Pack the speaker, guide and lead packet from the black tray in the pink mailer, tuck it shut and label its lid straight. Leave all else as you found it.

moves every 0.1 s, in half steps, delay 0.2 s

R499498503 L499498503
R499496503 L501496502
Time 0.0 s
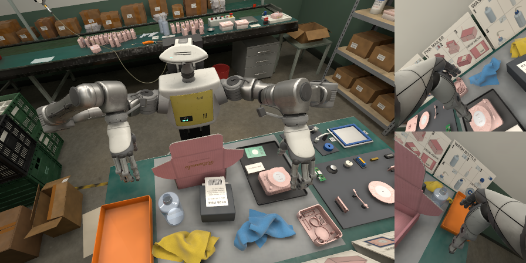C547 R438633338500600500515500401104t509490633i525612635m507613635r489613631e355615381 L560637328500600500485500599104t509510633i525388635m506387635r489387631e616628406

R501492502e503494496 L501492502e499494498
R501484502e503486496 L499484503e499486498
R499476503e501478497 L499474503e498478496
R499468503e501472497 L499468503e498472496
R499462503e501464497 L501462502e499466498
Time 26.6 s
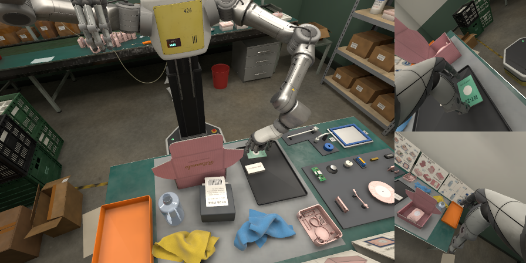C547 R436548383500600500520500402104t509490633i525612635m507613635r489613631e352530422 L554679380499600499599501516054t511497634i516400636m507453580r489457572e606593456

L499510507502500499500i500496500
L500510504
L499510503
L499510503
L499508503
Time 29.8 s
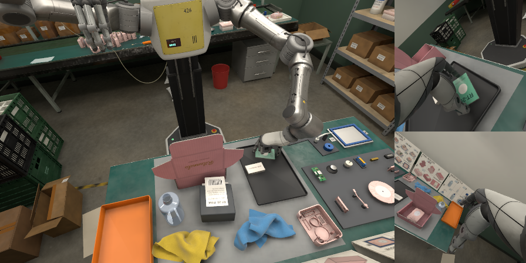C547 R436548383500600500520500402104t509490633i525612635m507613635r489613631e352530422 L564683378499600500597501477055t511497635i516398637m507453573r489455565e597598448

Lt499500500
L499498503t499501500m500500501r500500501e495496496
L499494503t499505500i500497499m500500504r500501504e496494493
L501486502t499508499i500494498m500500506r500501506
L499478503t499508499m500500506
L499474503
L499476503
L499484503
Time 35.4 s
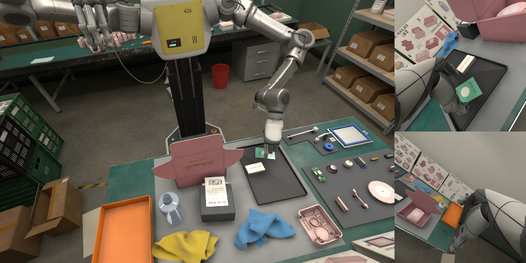C547 R436548383500600500520500402104t509490633i525612635m507613635r489613631e352530422 L563679379500600500521500598046t512492633i516407635m507453581r489456572e613606477

L499500503
L499504503
L499506503
L499508503
L499508503
L499508503
L501508502
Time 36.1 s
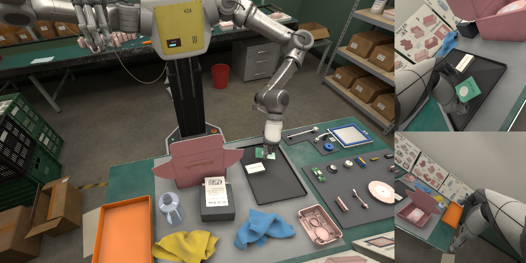C547 R436548383500600500520500402104t509490633i525612635m507613635r489613631e352530422 L563681379500600500522500598046t512492633i516407635m507453581r489456572e612607477

L501508502
L499508503
L498508501
L498508501
L499508503
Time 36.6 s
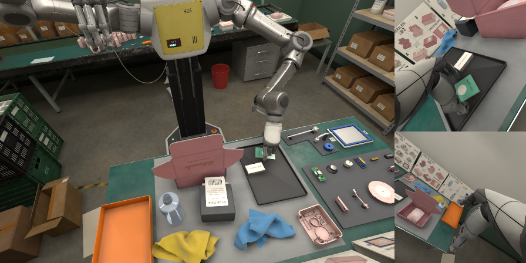C547 R436548383500600500520500402104t509490633i525612635m507613635r489613631e352530422 L563683379500600500522500598045t512492633i516407635m507453581r489456572e611609477

L499512503
L501498502i500498500
hold
hold
hold
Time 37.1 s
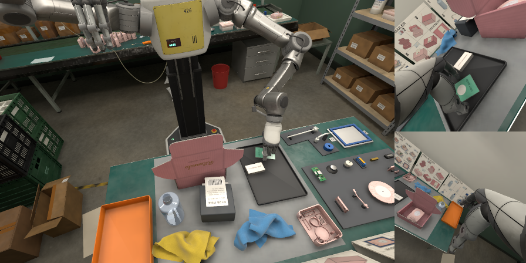C547 R436548383500600500520500402104t509490633i525612635m507613635r489613631e352530422 L563683379500600500521500598046t512492633i516406635m507453581r489456572e611609478

hold
hold
L499502503t501497497i500504497
L499506503t502494494i500507494
L499510503t502491491i500510491
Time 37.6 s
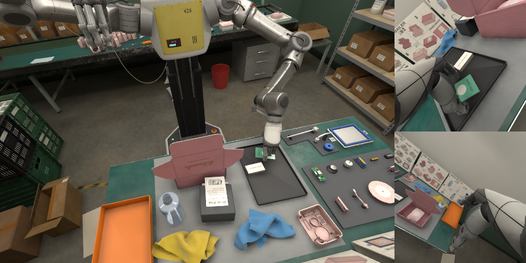C547 R436548383500600500520500402104t509490633i525612635m507613635r489613631e352530422 L563683379500600500522500598045t512491632i516407634m507453581r489456572e611609478

L499510503t502491492i500510492
L499508503t502490495i501510495
L499506503t499499502i500500501m500500499
L499506503t499499504i500503502m500500497r500500497
Lt499498503m500500496
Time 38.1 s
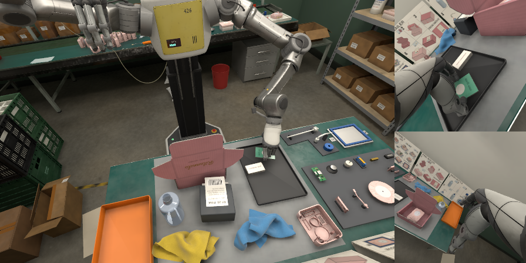C547 R436548383500600500520500402104t509490633i525612635m507613635r489613631e352530422 L563685379500600500522500598031t514482623i516417624m507453581r489456572e610610478

Li501503500r500500497
Lt500497499i501504498m500500497r500500497
Lt500496499m500500497r500500497
hold
L500506504i501504499m500500497r500499497
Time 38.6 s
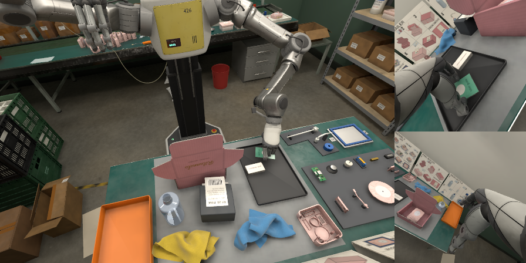C547 R436548383500600500520500402104t509490633i525612635m507613635r489613631e352530422 L563685379500600500521500598031t514482624i516418625m507453575r489456566e610610477

L500492504
L499474503t500496500m500500497r500499497
L496454500
L487442500500504500500t500496499m500499498r500499499
L459438495500510500500
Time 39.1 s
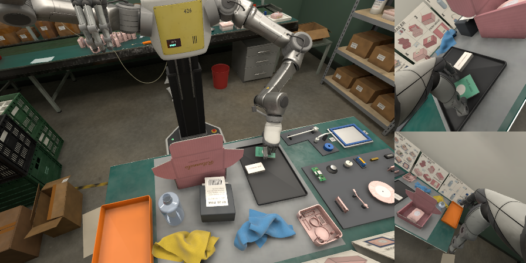C547 R436548382500600500520500402104t509490633i525612635m507613635r489613631e352530422 L562681379500600500521500598030t514482625i517418625m507453571r489455562e612607478

L432440487500514500500
L412448484500518500500
L406454482500518500500e474488439
L404460481500518500500
L402464482500520500500
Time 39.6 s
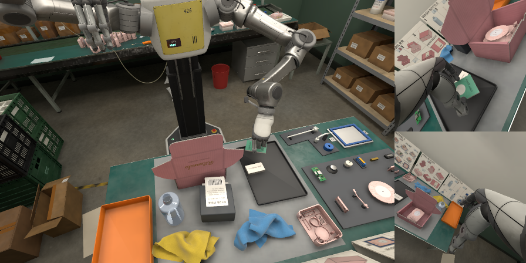C547 R436548383500600500520500402104t509490633i525612635m507613635r489613631e352530422 L545666375500600500534500594031t514482625i517418625m507452570r489454562e609603467

L401470480500520500500
L400474479500520500500
L400478479501520502500
L399480477501520502500e442494434
L401486476498520501500e437492434
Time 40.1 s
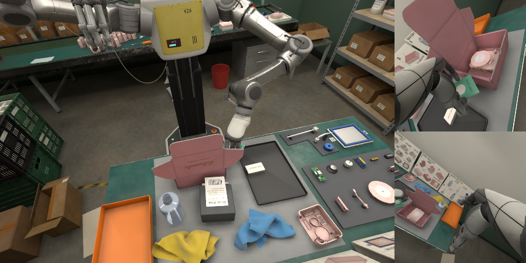C547 R436548383500600500520500402104t509490633i525612635m507613635r489613631e352530422 L518659369500600501550499586031t514482625i517418625m507452570r489454562e597602450

L400494474498520501500
L404502474498522501500
L412508475498520501500
L435508480498514501500
L459506488498510501500
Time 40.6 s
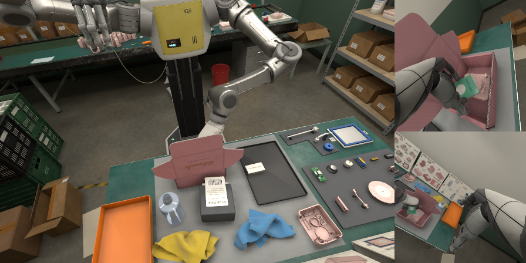C547 R436548383500600500520500402104t509490633i525612635m507613635r489613631e352530422 L492659362500600500566499575031t514482625i517418625m507452570r489454562e579601434

L484504495
L497500499
hold
hold
hold
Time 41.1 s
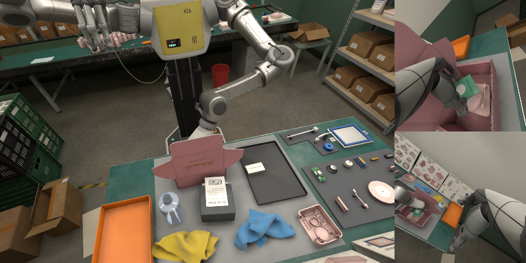C547 R436548383500600500520500402104t509490633i525612635m507613635r489613631e352530422 L486660360500600500569500572031t514482625i517418625m507452570r489454562e574602432

hold
hold
L504498503
hold
hold
L502496504
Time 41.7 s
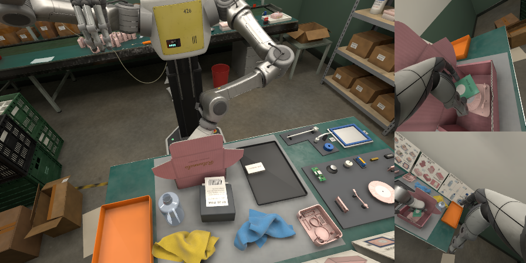C547 R436548383500600500520500402104t509490633i525612635m507613635r489613631e352530422 L486660360500600500569500572031t514482625i517418625m507452570r489454562e574602432

hold
L502508504
L502528504
L502546504
L501558502
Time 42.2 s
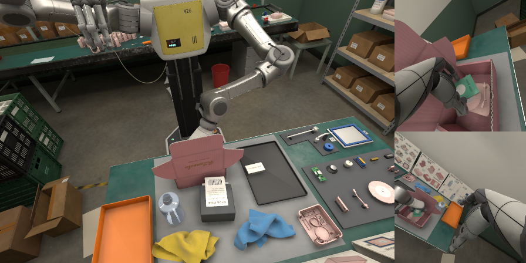C547 R436548383500600500520500402104t509490633i525612635m507613635r489613631e352530422 L486663360500600500569500572031t514482625i517418625m507452570r489454562e574604432

L501552502500502500500
L504536503
L502518504
hold
hold
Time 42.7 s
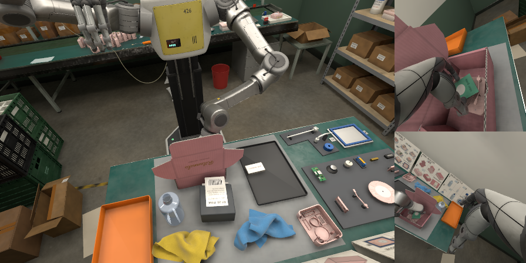C547 R436548383500600500520500402104t509490633i525612635m507613635r489613631e352530422 L487674360500600500570500572031t514482624i517418625m507452570r489454562e571609434

hold
L502500504t501497500i500503499
L502496504t500499500i500501500
L502492504t500500501i500500501
L501486502t500501501i500499501
L501476502t500502501i500498501
L501466502t499505504i500494505m500501505r500501504
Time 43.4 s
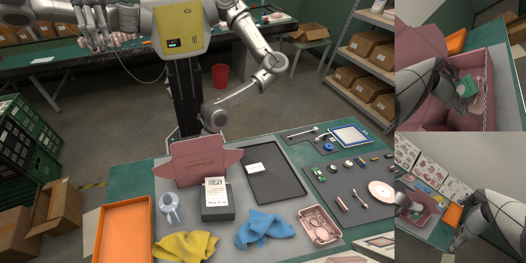C547 R436548383500600500520500402104t509490633i525612635m507613635r489613631e352530422 L487673360500600500570500572031t514482625i517418625m507452570r489454562e572609434

L502454504t498508506i500493507m500501507r500501506e508470489
L502448504t499505504i500494505m500501507r500501506e506466486
L502456504m500500505r500501505e506472490
L499470503t500501501
L501484502m500500502
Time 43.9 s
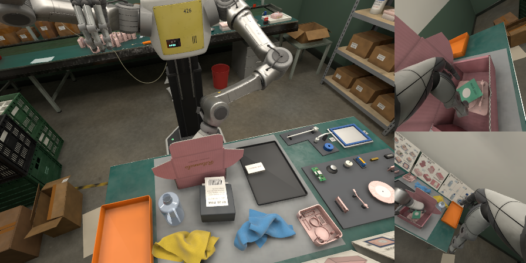C547 R436548383500600500520500402104t509490633i525612635m507613635r489613631e352530422 L487663360500600500570500572042t512490631i517409632m507453577r489456569e574602432

Lt500501500r500500501
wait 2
Li500498501
Lt499504502i499493503
Lt498510503i499489503
Lt497515502i500485501
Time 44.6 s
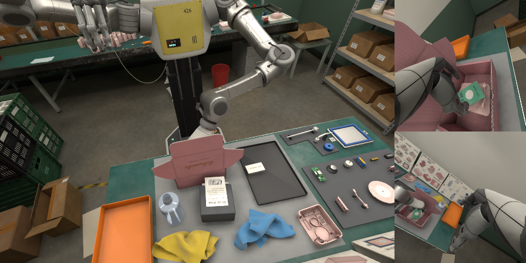C547 R436548383500600500520500402104t509490633i525612635m507613635r489613631e352530422 L487660360500600500570500572046t512491632i516405634m507453580r489456571e575601432

Lt498515500i501487499
hold
hold
hold
hold
hold
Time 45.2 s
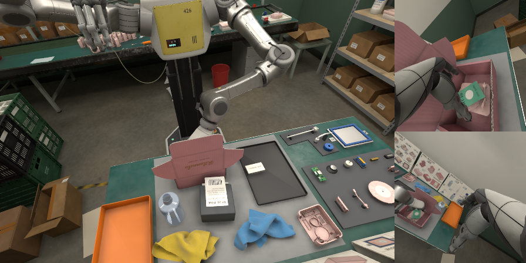C547 R436548383500600500520500402104t509490633i525612635m507613635r489613631e352530422 L487660360500600500570500572073t509510633i517388634m507453580r489456571e575601431

Ri499500500m500497500
Ri497500500m499479497r499486501
Ri494500500m499449481r499458493
Ri493500499m500442455r500436464
Rm501462452r501451446
Rm501487468r502477455
Rm501499489r501496480
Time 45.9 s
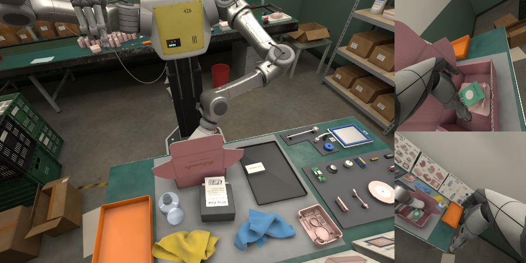C547 R436548383500600500520500402074t509490633i517612634m506549593r488547596e352530422 L487660360500600500570500572073t509510633i517388634m507453580r489456571e575601431

Rm500500496r501499493
Rr500501495
hold
hold
hold
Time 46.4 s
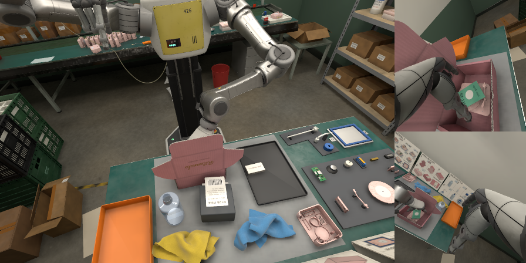C547 R436548383500600500520500402074t509490633i517612634m506547580r489544572e352530422 L487660360500600500570500572073t509510633i517388634m507453580r489456571e575601431

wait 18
Rt501504501i500492502 L518496517500492500500t501496501i500507501
Rt501508501i499489502 L538494532500482500500t501492501i499510501
Rt502510500i500487501 L564492543500472500500t502490501i500512501
Rt502510500i500489500 L583490549500466500500t502490500i500510500
Rt502510500i500490500 L596492544500462500500t502491500i500510500
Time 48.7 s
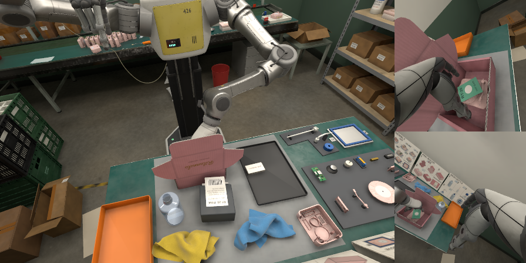C547 R436548383500600500520500402060t510498634i516601636m506547580r489544572e352530422 L494659365500600500561500580060t510502634i516399635m507453580r489456571e582604437

Rt502510500i500490500 L602496534500462500500t502491500i500510500
Rt502510500i500490500 L604502521502462499500t502490500i500505500e554504555
Rt502510500i500490500 L605506510502462499500t500501500i500501500e544500549
Rt502510500i500490500 L602512500502460499500t500494500i500509500m500500499r500500499e534502543
Rt502509500i500489500 L599520490501460497500t500501500i500502500m500500501r500501500e523506535
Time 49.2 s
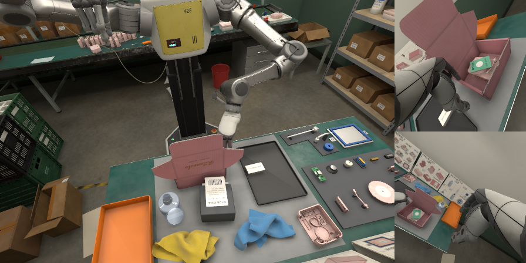C547 R436548383500600500520500402035t513514634i516584636m506547580r489544572e352530422 L520659372499600500530500596041t512489634i516410635m507453580r489456571e597607453

Rt501508500i500494499 L591528479499462498500t500498500m500500501r500501500
Rt501507500i500495499 L582534467499462498500t500499500i500497500r500500501
Rt499500500i500495499 L566544458500462500500
Rt500508498i501485497m500500498r500500497 L552552452499464498500
Rt500501500i499500500m500500501r500499500 L533546460499472498500t500496500i500507500m500500499r500500499
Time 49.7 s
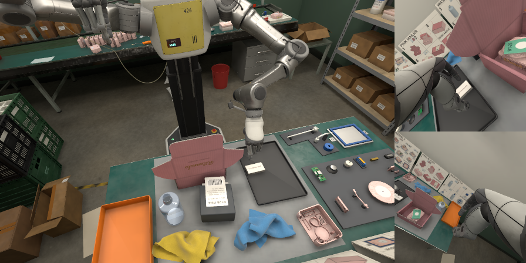C547 R436548383500600500520500402019t514525634i517573635m507547580r489544572e352530422 L543667365499600500494499600038t512487634i516413635m507453581r489457572e599611459

Ri500503501m500500501r500500501 L516532471499482498500t500486498i501516498m500500497r500500497
Rt501509498i501496499m500500499r500500499 L506514486499490498500t500499500i500499500m499500500r500500499
Rt500500501i500503501m500500501r500500501 Lm500500501r500500501
Rt500499501m500500501r500500501
Rm500500501r500500501 Li500497500
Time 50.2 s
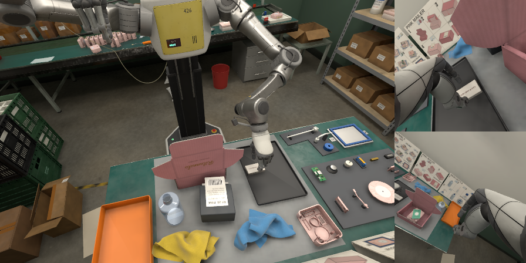C547 R436548383500600500520500402008t516532633i517567634m507547579r489543570e352530422 L548674358500600501479499598032t513483634i516416635m506453580r489457571e594616457

Ri499502500
hold
R500498504 L498500501
hold
hold
L501498502
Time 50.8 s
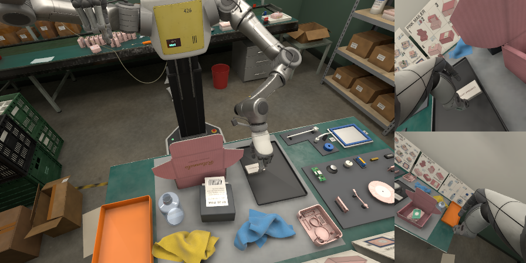C547 R436548383500600500520500402015t515528634i516572635m507547580r489543571e352530422 L548675358500600500479500598036t513485634i516413635m507453580r489457571e594616457

R502498504
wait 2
R506502506504500495500
R515508508510502488500
R524514512517506482500
R535518515525508475500e505516488
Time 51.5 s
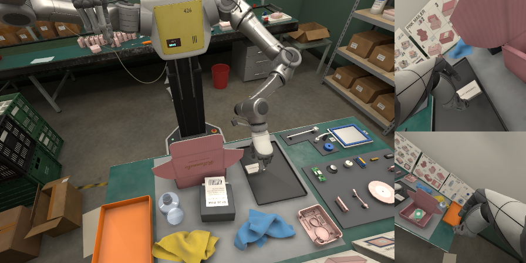C547 R438549384504600503520502402015t515528634i516572635m507547580r489543571e352531422 L548675358500600500479500598036t513485634i516413635m507453580r489457571e594616457

R544520519534512466500e503518489
R553518524544518459500e502524487
R559512525553524451500e503530485
R564504522565530447500e504536482
R568492513576538443500e505542479
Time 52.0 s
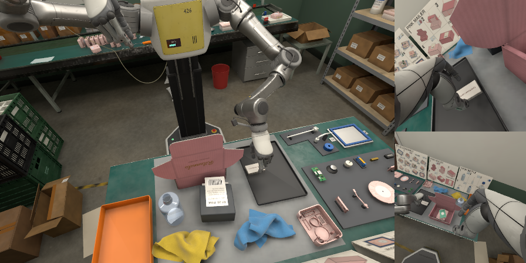C547 R451553390537587533512531406015t515528634i516572635m507547580r489543571e352536419 L548675358500600500479500598036t513485634i516413635m507453580r489457571e594616457

R570480503587546442500e506542481
R570466492595554445500e508542480
R570454478600558449500e510534481
R571450467604560453500e515526481
R566450453612560459500e517518482
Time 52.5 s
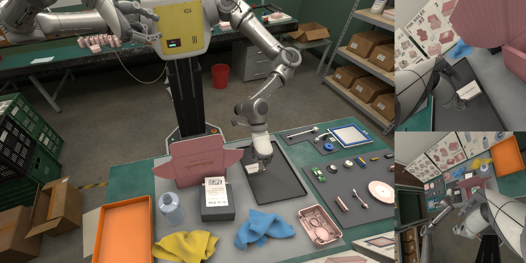C547 R472544390586518548509587452015t515528634i516572635m507547580r489543571e354545414 L548675358500600500479500598036t513485634i516413635m507453580r489457571e594616457

R561456440618560462500e521514480
R554470423625562467500e523514479
R544490408633562472500e524514478
R535514400638560474500e525510480
R528536399639560476500e525510480
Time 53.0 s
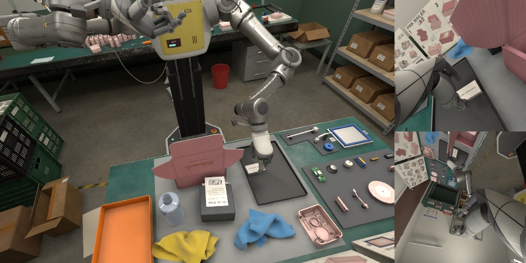C547 R488533368593469480537582545015t515528634i516572635m507547580r489543571e359548409 L548675358500600500479500598036t513485634i516413635m507453580r489457571e594616457

R526554409636558479500e528500480
R527566427633558481500
R526574447625558483500
R523574467615558486500
R519574481607558488500
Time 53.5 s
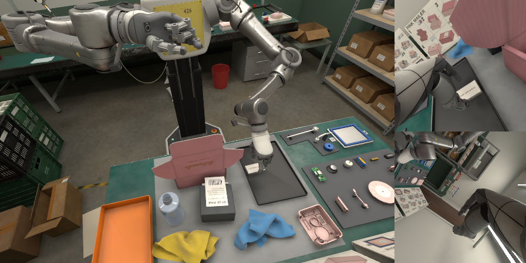C547 R494550343562521425578491562015t515528634i516573635m507547580r489543571e367545405 L548675358500600500479500598036t513485634i516413635m507453580r489457571e594616457

R510576490598562488500e540458490
R500576496589564489500e539458493
R488570495578566490500e534460496
R479568500569566493500e535460497
R471562502558566494500e534458500
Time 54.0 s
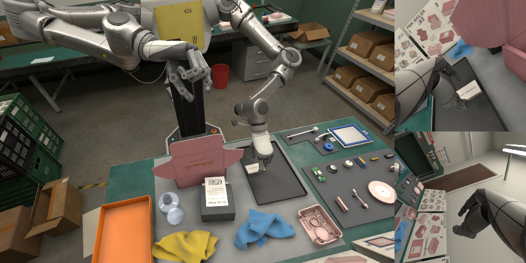C547 R495573340530578445588456485015t515528634i516573635m507547580r489543571e376535403 L548675358500600500479500598036t513485634i516413635m507453580r489457571e594616457

R465556503549564494500e532460501
R462546502540560494500e528466501
R460540501532556496500e528468501
R461534503524548498500e526472502
R465524503518542500500e522476502
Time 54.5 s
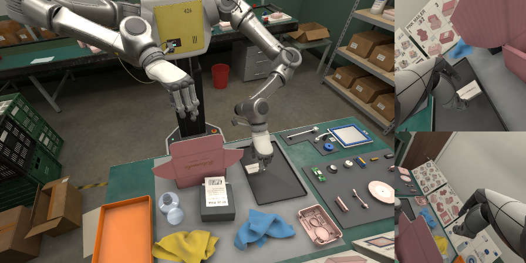C547 R485588341513595472560470425015t515528634i516573635m507547580r489543571e382526404 L548675358500600500479500598036t513485634i516413635m507453580r489457571e594616457

R470518503513534500500e519482501
R477512503509526500500e516486500
R484506504504518500500e513490500
hold
hold
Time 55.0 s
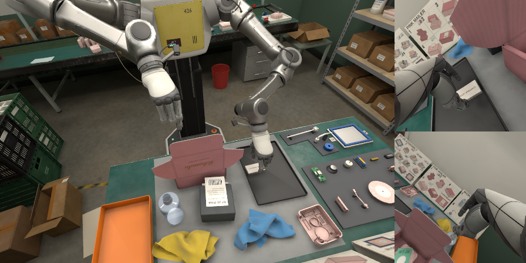C547 R478593341508598481536479409015t515528634i516573635m507547580r489543571e385521405 L548675358500600500479500598036t513485634i516413635m507453580r489457571e594616457

R499498503
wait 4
R497498504
hold
hold
hold
L498516501t500497500i500502500
L498532501498500501500t500493499i500507499m500500498r500500498e490512498
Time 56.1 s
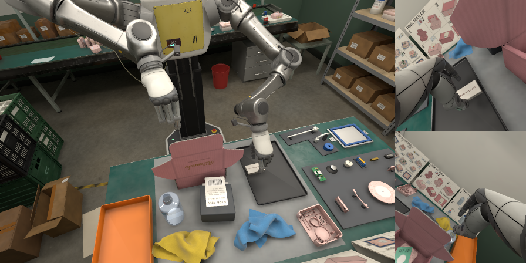C547 R478594341507598480535479409015t515528634i516573635m507547580r489543571e385521405 L548675358500600500479500598036t513485634i516413635m507453580r489457571e594616457

L499536503t500498500i500502500m499500500r500499500
L499528503t500502500i500499500r500500501
L497516504m500500501r500500501
hold
Li500499500
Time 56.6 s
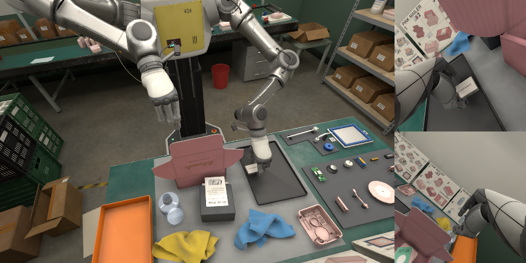C547 R478594341507598480535479409015t515528634i516573635m507547580r489543571e385521405 L548682358500600500479500598033t513484634i516415635m506453580r489456572e592619457

hold
Lt501498500i500502500
Lt501494500i500505500
Lt502491500i500509500
Lt502490500i500510500
Lt502490500i500511500
Lt500501500i500501500
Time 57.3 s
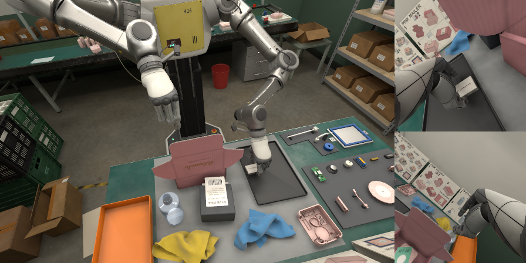C547 R478594341507598480535479409015t515528634i516573635m507547580r489543571e385521405 L548682358500600500479500598024t514477634i516421635m507453580r489456571e592619457

Lt500497499i501505499m500500499r500500499
Lt500491497i501510497m500500496r500500497
L498500501t501487497i501512497r500500497
Lt501488497m500500497r500500497
R499500503 L499494503t501486497i501512497m500500497r500500497
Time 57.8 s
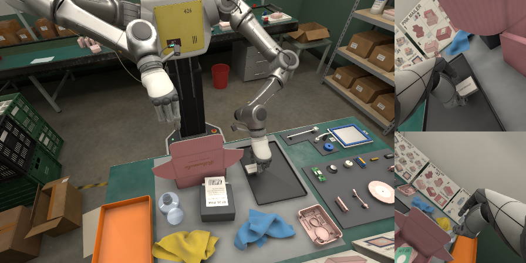C547 R478594341507598480535479409015t515528634i516573635m507547580r489543571e385521405 L548683358500600500479500598021t514476634i517424635m507453577r489456569e592619457

R498514501 L499478503t501487498m500500497r500500497
R498532501 L498458505500502500500t501487498m500500497r500500497
R498550501 L487442518500514500500t501487498m500500497r500499497
R499562503 L475434534500526500500t501487497m500500497r500499497
R499552503e508534482 L460436540500532500500t501487497m500500497r500499497
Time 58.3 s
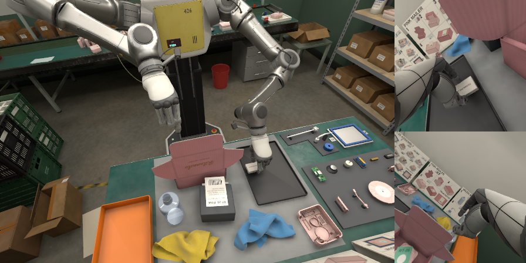C547 R478598341507598480535479409015t515528634i516573635m507547580r489543571e385526403 L548677359500600500480500598020t514476634i516425635m507453573r489456565e595616458

R497534504 L446444535500536500500t501487497m500499497
R497514504500500500500 L432452530502538499500t500487497r500499498e508466480
L421460522502538499500t500487497r500498499e495470469
L412466513501538502500t500487497m500499499e481478460
L406472507501538502500t500487497e472484456
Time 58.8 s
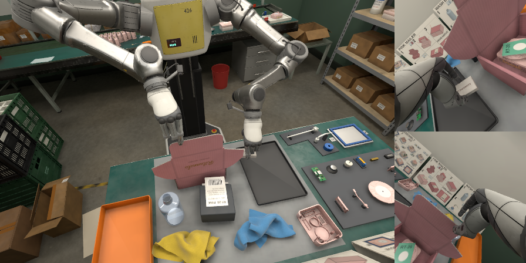C547 R478608341507598481535479409015t515528634i516573635m507547580r489543571e385531400 L534662367501600499511501599021t514475634i516425635m507452568r489454561e599608456

L403480502501538502500t500487497e464486449
R499498503 L401482494501538502500t500487497
L402488487500536500500t500487498
L404492481500536500500t500487498
L410498476500536500500t500487497
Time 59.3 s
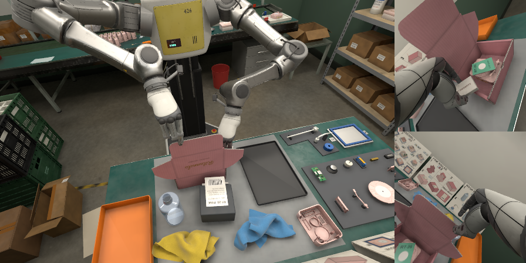C547 R478608341507598481535479409015t515528634i516573635m507547580r489543571e385531400 L509657367500600500545500589021t514475634i516425635m507451567r489453560e589604443

L420502473499534503500t500487497
L439504476499526503500t500487497
L462502484498516501500t500487497
L483500493498508501500t499487497
Lt499487497
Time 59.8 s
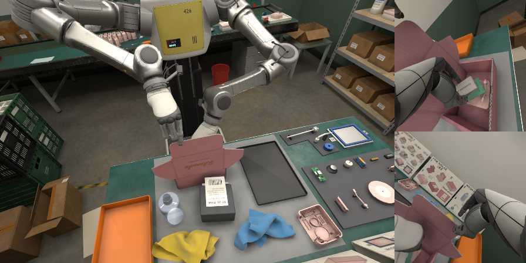C547 R477608341507598481535479409015t515528634i516573635m507547580r489543571e385531400 L489658360500600500568500573021t514475634i516425635m507451567r489453560e576601432

Lt499487497
L502498504t499487497
Lt499487497
Lt499487497
R501504502t501505500i500497500 L501508502t499486497i502514497
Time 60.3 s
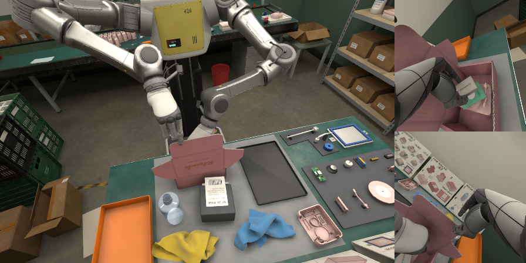C547 R477608341507598481535479409015t515528634i516573635m507547580r489543571e385531400 L487658360500600499570501572021t514475634i516425635m507451567r489453560e575601432

R502516504t501506500i500496500 L499524503t499486497
R502524504t501506500i500495500 L499540503t499485497e487518500
R499528503t501505500i500495500 L499548503t499485497
R499526503t501504500i501495500 L499544503500500500500t499486497
R500520504t501504500i501495500 L499532503t499486497
